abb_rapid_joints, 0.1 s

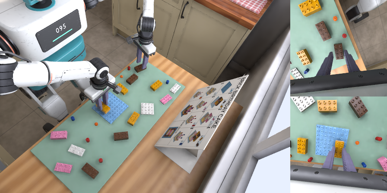R joints 122 14 -125 110 -65 58 83, 381 -52 61, 0 0 -100, -7 -100 0, 24. L joints 118 63 -124 124 -84 77 -54, 371 278 54, 0 0 -100, -94 35 0, 40. Torso joints 274. Base. Camera 723 -365 866, -22 50 -84, 82 56 12
T_ROB_R: MoveAbsJ [122.3,14.2,-124.8,110.3,-65.3,58.1,82.9], vmax, fine, tool0;
T_ROB_R: g_MoveTo 24.5;
T_ROB_L: MoveAbsJ [118.0,62.8,-123.6,123.6,-84.1,76.5,-53.8], vmax, fine, tool0;
T_ROB_L: g_MoveTo 39.9;
Set_torso [274.0];
Set_base [0.0,0.0,0.0];

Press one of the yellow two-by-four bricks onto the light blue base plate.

T_ROB_R: MoveAbsJ [121.5,13.6,-125.5,110.4,-66.3,57.0,83.7], vmax, fine, tool0;
T_ROB_R: g_MoveTo 0.0;
T_ROB_L: MoveAbsJ [117.4,62.9,-123.9,123.8,-84.8,75.9,-53.5], vmax, fine, tool0;
Set_base [-0.1,0.0,0.0];
